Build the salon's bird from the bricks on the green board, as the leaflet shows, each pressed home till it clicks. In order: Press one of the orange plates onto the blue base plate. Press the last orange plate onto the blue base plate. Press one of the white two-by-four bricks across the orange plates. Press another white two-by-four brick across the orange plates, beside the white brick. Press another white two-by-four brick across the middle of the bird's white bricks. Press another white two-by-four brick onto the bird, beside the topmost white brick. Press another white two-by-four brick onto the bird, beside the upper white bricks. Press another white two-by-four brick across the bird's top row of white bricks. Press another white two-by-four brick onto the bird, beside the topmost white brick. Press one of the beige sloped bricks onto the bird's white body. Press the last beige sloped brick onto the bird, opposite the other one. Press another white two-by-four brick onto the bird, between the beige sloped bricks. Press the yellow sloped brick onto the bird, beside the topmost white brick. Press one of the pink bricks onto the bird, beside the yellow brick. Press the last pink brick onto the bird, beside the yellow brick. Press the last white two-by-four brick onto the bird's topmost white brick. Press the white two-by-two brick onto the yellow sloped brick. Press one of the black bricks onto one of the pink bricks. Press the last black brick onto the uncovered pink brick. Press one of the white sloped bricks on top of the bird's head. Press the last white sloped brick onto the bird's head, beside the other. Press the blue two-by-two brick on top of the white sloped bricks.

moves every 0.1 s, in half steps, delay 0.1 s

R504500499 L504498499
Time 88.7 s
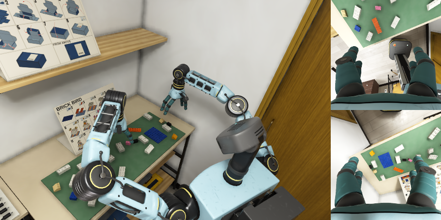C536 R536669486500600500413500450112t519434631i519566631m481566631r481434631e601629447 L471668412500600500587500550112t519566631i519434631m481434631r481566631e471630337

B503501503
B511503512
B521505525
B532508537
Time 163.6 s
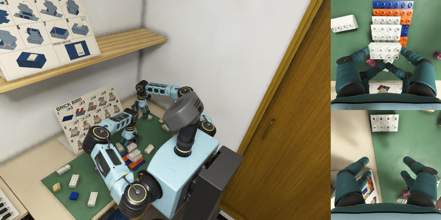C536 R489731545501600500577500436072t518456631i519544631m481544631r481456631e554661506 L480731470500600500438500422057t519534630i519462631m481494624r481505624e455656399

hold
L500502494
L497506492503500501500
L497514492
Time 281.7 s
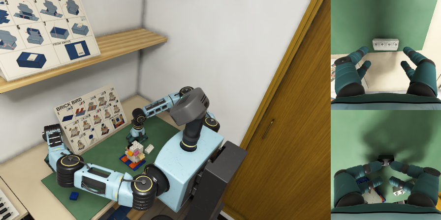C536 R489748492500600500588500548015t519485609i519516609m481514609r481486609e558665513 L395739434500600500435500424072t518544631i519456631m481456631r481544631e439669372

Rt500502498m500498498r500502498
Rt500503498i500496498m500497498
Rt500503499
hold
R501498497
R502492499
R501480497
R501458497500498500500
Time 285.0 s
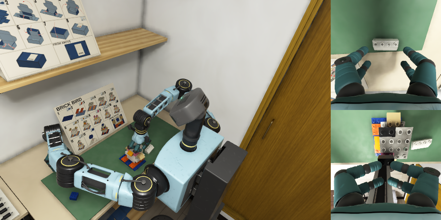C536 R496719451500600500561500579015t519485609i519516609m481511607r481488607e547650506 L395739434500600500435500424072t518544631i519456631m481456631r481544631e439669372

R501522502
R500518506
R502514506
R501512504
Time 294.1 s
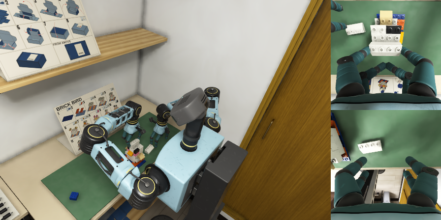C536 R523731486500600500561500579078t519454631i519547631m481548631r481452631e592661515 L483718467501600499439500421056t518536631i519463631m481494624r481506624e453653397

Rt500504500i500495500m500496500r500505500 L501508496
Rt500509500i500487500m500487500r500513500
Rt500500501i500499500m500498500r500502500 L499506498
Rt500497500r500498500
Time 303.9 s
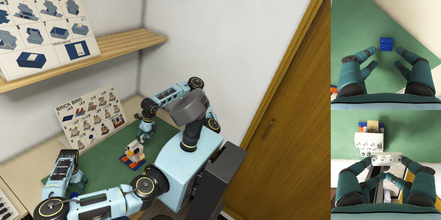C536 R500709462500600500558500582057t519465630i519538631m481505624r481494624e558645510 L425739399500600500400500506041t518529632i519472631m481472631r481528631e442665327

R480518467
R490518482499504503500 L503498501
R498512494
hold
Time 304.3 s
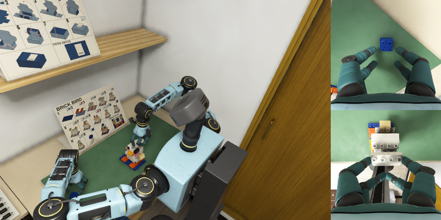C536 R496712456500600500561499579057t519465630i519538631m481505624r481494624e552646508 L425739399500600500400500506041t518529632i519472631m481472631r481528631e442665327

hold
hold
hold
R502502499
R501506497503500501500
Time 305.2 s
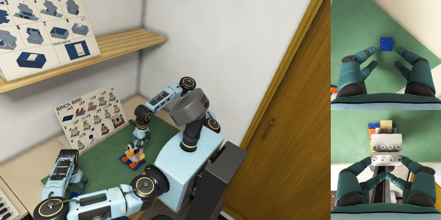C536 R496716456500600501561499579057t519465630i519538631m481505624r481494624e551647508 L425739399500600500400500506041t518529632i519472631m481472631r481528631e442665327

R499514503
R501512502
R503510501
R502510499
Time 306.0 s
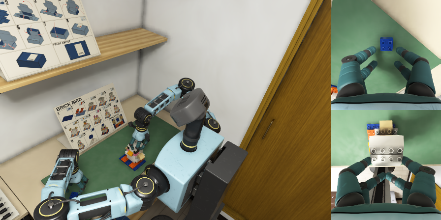C536 R496719457499600501561499579057t519466630i519538631m481505624r481494624e550648508 L425739399500600500400500506041t518529632i519472631m481472631r481528631e442665327

R502514499501500502500
R502520499503500503500
R502526499
R502530499
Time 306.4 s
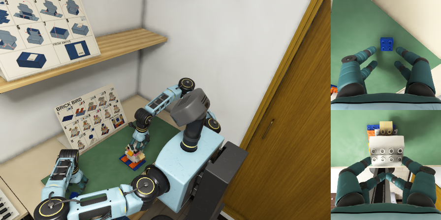C536 R496720457497600503561499579057t519466630i519539631m481505624r481494624e550648508 L426739399500600500400500506041t518529632i519472631m481472631r481528631e442665327

R503526501
R503522501
R503514503
R503506501
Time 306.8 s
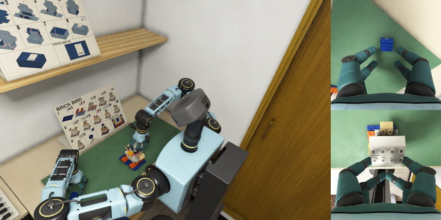C536 R495720456496600504561499579057t519467630i519539631m481505624r481494624e550649507 L426739399500600500400500506041t518529632i519472631m481472631r481528631e442665327

R503504501
hold
hold
R503502501 L500506500
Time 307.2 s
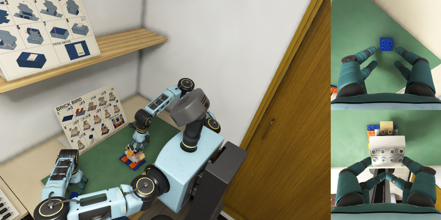C536 R495720456497600503561499579057t519467630i519539631m481505624r481494624e550649507 L425739399500600500400500506041t518529632i519472631m481472631r481528631e442665327

R503498501t500523495i500462490m500491495r500510495 L500516500
Rt500508499i500487499m500497499r500503499 L500528500
R503498501t500499500i500501500m500501500r500499500 L502534499
Rt500497500i500503500m500503500r500497500 L502530499
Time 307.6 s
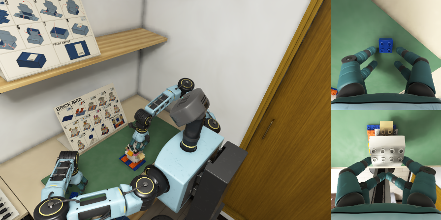C536 R495720456498600503561499579060t519465630i519541631m481506625r481493625e550649508 L425743399500600500400500506041t518529632i519472631m481472631r481528631e442666328

R503498501t500496500i500505500m500504500r500496500 L503522501t500494500i500506500m500505500r500495500
R503488501t500487500i500513499m500528505r500472505 L503514501
R503478501t500488501i500510500m500531506r500470506 Lt500494500i500506500m500505500r500495500
R504464501t500495501i500503500m500527505r500473505e508480497 L502502499t500494500i500506500m500505500r500495500
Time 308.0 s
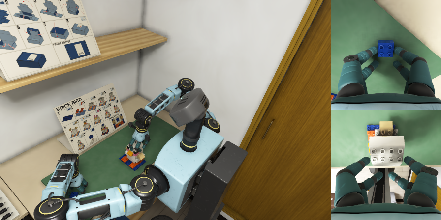C536 R495718457498600503561499579081t519454631i519551631m481526629r481473629e550648508 L425746399500600500400500506030t518523632i519477631m481476631r481524631e442667328

R507458502t500502501m500517502r500484502 Lt500498500i500501500m500505500r500495500
R515460514t500491500i500509500m500521501r500479501 Lm500505500r500495500
R529466528t500481500i500516500m500527500r500473500 Lm500505500r500495500
R549478551497500499500i500514500 Lm500505500r500495500
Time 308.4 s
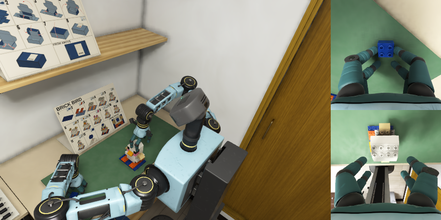C536 R497711459498600503561499579099t519444632i519558631m481553632r481447632e555645508 L425747399500600500400500506029t518522632i519477632m481482631r481518631e442667328

R569488569t500490499 Lm500505500r500495500
R583502586497500497500 Lm500505500r500495500
R589512592 Lm500505500r500495500
R588522588499500496500 Lt500493497i500510497m500507497r500493497
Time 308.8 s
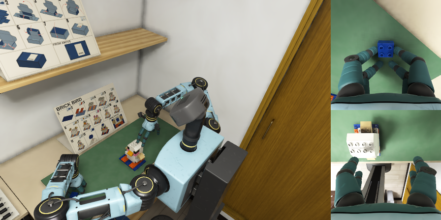C536 R510711472498600501561501579112t519434631i519566631m481566631r481434631e575650514 L425746399500600500400500506029t518522632i519477632m481488631r481512631e442667328

R578528579499500496500 L502498499t500483493i500525490m500520489r500480489
R564534562 L502490499t500475488i500537480m500529480r500470480
R547538545 L502476499t500474488i500540478m500527481r500472481
R528542526 L503452501r500474482
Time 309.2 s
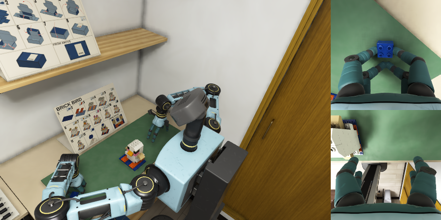C536 R522716484499600500561501579112t519434631i519566631m481566631r481434631e593657514 L425745399500600500400500506025t518519630i519478631m481495627r481505627e442666328

R515542512e508510497 L506432506500498500500i500540477
R506542504 L519412519500492500500t500476489
R503542501 L533402535500484500500
R502544499500500500500 L553404554500476500500
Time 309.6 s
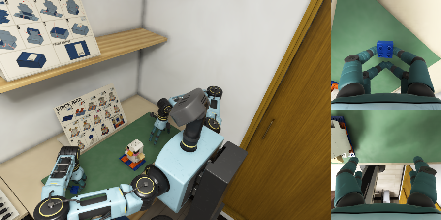C536 R523724486500600500561500579112t519434631i519566631m481566631r481434631e594659514 L428731402500600501400500502025t518519630i519478631m481495627r481505627e442663328

R502542499 L566412568500470500500e484462556
R502536499 L576426579499466498500e481458574
R502526499 L581436586499464498500
R502514499 L586448591499462498500
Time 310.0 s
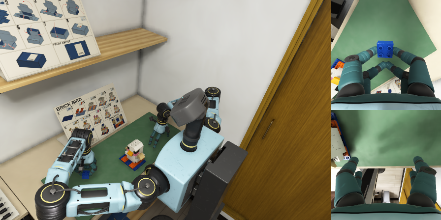C536 R523731486500600500561500579112t519434631i519566631m481566631r481434631e593661514 L440717415500600500402500482025t518519630i519478631m481495627r481505627e439656339

L589458592500460500500
L592466593500458500500e500468610
L592472595502458499500e508472614
L593478597502458499500e517472617
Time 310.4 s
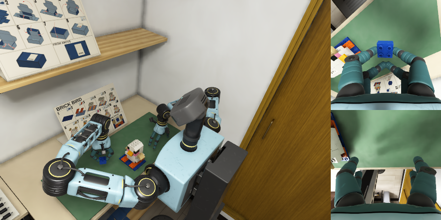C536 R523731486500600500561500579112t519434631i519566631m481566631r481434631e593661514 L455710432499600499409499459025t518519630i519478631m481495627r481505627e438651358

L594484599502458499500e524480617
R501500497 L594490599502458499500e534482617
L593494597501458497500e541488613
L586500589504460499500e547492604
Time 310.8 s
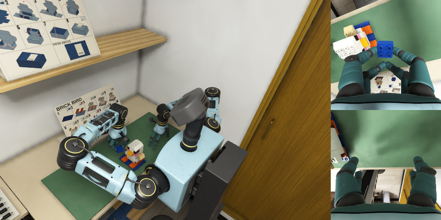C536 R523732486500600500561500579112t519434631i519566631m481566631r481434631e593661514 L471708449499600499422499437025t518519630i519478631m481495627r481505627e444647379

L577504581504464499500e547498592
L563508567504470499500e543502574
L550512553502476499500
L533514535502484499500
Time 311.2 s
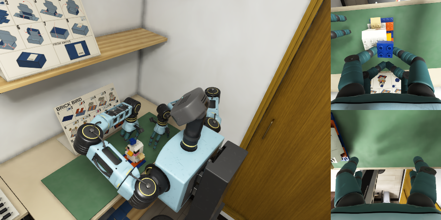C536 R524732486500600500561500579112t519434631i519566631m481566631r481434631e593661514 L483709462500600499436499423025t518519630i519478631m481495627r481505627e452647393

L520514521
L509508507502496499500
hold
L501500497
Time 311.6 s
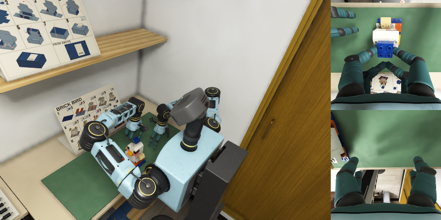C536 R523731486500600500561500579112t519434631i519566631m481566631r481434631e593661514 L486711465500600499439499421025t518519630i519478631m481495627r481505627e454648396

L501500497502500499500
hold
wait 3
R499498496 L499498496
L498500494
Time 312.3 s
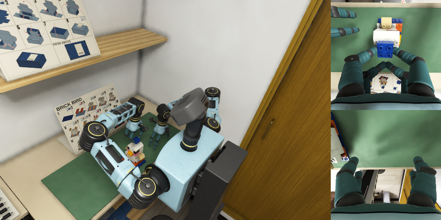C536 R523731486500600500561500579112t519434631i519566631m481566631r481434631e593661514 L486711465500600500439500421025t518519630i519478631m481495627r481505627e454648396

hold
hold
hold
Lt501477490i499540476
hold
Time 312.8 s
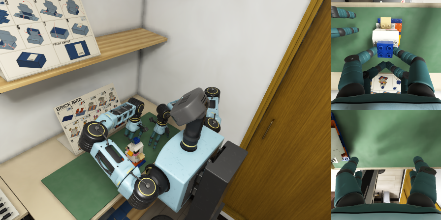C536 R523731486500600500561500579112t519434631i519566631m481566631r481434631e593661514 L486711465500600500439500421025t518519630i519478631m481495627r481505627e453648395

L501500496
L500504494502498495500
R501498496 L498508494504496494500
L499510496
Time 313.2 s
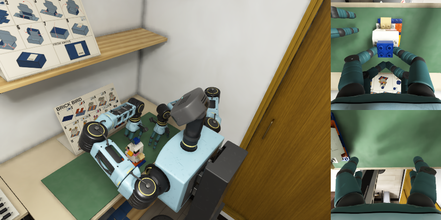C536 R523731486500600500561500579112t519434631i519566631m481566631r481434631e593661514 L486712464502600501440501420024t519519630i519478631m481495627r481505627e452648394

L499510498
L501510497
L501510497
L501512496
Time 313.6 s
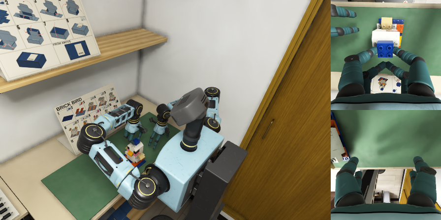C536 R523731486500600500561500579112t519434631i519566631m481566631r481434631e593661514 L485714465503600502441503420024t519519630i519478631m481495627r481505627e452650394

L501512496
L501514496
L501516497
L501516497
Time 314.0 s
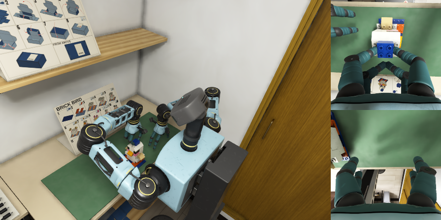C536 R523731486500600500561500579112t519434631i519566631m481566631r481434631e592661514 L486715464503600502441503420024t519519630i519478631m481495627r481505627e452650394

hold
L501514497500500500500
L501510496t500475489i500539479
L501506496
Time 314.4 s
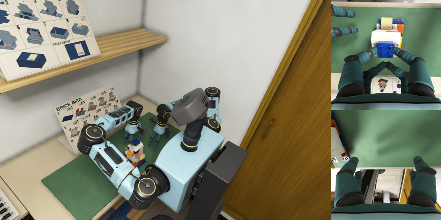C536 R523731486500600500561500579112t519434631i519566631m481566631r481434631e592661515 L486715464503600501440503420024t519519630i519478631m481495627r481505627e452651395

L501502496
hold
hold
L499508498499500496500
L499514498495502493500
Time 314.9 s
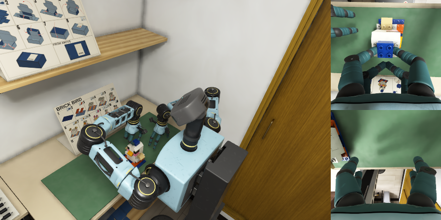C536 R523731486500600500561500579112t519434631i519566631m481566631r481434631e592661514 L486715464503600502441503420024t519519630i519478631m481495627r481505627e452651394

L499518498
L499522498
L501522497501500502500
hold
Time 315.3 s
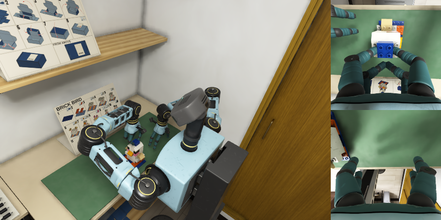C536 R523731486500600500561500579112t519434631i519566631m481566631r481434631e592661515 L485715465507600500440504420024t519519630i519478631m481495627r481505627e452652395

L501522497499500504500
L501522497496500501500
L499522498496500499500
L499522498499500496500
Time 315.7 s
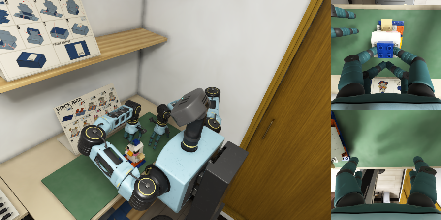C536 R523731486500600500561500579112t519434631i519566631m481566631r481434631e592661515 L485715465507600499440503420024t519519630i519478631m481495627r481505627e452652395

L499522496502500499500
L501520496504500501500
L501520497503500503500
L501518497500500506500
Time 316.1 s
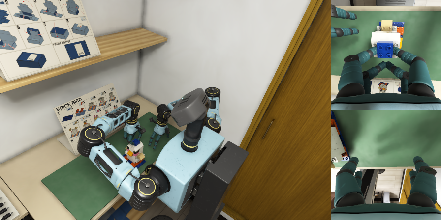C536 R523731486500600500561500579112t519434631i519566631m481566631r481434631e592661515 L485715464509600500440505420024t519518629i519478631m481495627r481505627e451653394

L501512497e506492506
L501504497
L499502498
hold
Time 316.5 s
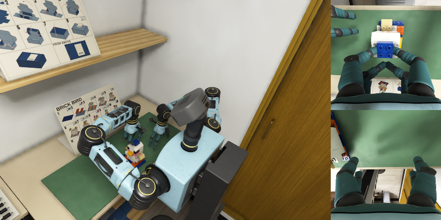C536 R523731486500600500561500579112t519434631i519566631m481566631r481434631e592661515 L485715464508600499440504420024t519518629i519478631m481495627r481505627e452651395

hold
L501500497t500481492i500531486m500520487r500480487
L499498498t500493498i500511497m500507497r500493497
L499496498t500501500i500499500m500499500r500501500
L499494498t500503500i500497500m500497500r500503500
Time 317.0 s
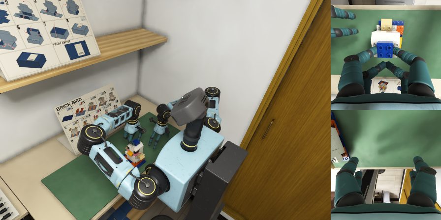C536 R523731486500600500561500579112t519434631i519566631m481566631r481434631e592661514 L485715465507600499440504420026t519519630i519477631m481494628r481506628e452651395

L501486497t500505500i500496500m500495500r500504500
L501478497t500509501i500493500m500484502r500516502
L501468497i500495500m500483503r500517503
L502464495t500502501i500500499m500486502r500514502
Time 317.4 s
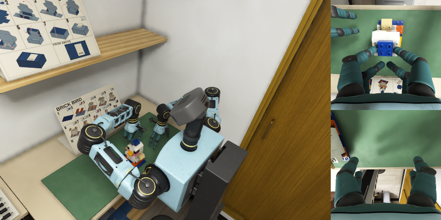C536 R523731486500600500561500579112t519434631i519566631m481566631r481434631e593661514 L485713465507600500440504420039t519527630i519471631m481484629r481515629e452650395

L512470487499500504500i500502500m500492501r500508501
L521478482501500510500t500499500r500505501
L525488481502500512500m500497500
L519492483501500510500
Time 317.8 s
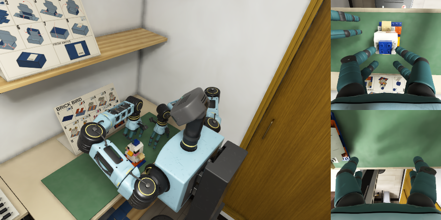C536 R523731486500600500561500579112t519434631i519566631m481566631r481434631e592661514 L488708463503600500440502420039t519527631i519472631m481474631r481526631e453647394

L511496488r500501500
hold
R499500498 Lm500500501
L501500497
